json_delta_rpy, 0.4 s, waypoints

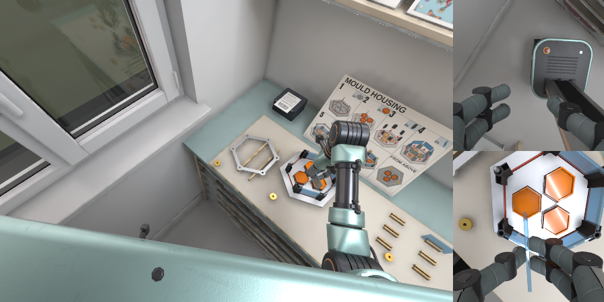R 470 -246 157, 1 -3 -100, 40 -91 3, 0, tips 0 -9 145, 12 7 146, -12 7 146. L 131 241 107, 0 0 -100, 0 -100 0, 38, tips 0 28 146, 12 -27 147, -12 -27 147. Base. Camera 119 11 826, 51 8 -86, 15 -99 0

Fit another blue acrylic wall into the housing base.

{"right": {"position": {"x": 26.2, "y": 56.5, "z": -16.4}, "rotation": {"roll": -0.2, "pitch": -0.6, "yaw": -4.2}, "thumb": {"thumb_x": 0.0, "thumb_y": 13.3, "thumb_z": -6.8}, "index": {"index_x": 0.0, "index_y": -9.2, "index_z": -4.1}, "middle": {"middle_x": 0.0, "middle_y": -10.6, "middle_z": -4.6}}, "left": {"position": {"x": 0.0, "y": 0.1, "z": -0.1}, "thumb": {"thumb_x": 0.0, "thumb_y": -0.3, "thumb_z": -0.1}, "index": {"index_x": 0.0, "index_y": 0.2, "index_z": 0.4}, "middle": {"middle_x": 0.0, "middle_y": 0.2, "middle_z": 0.4}}}
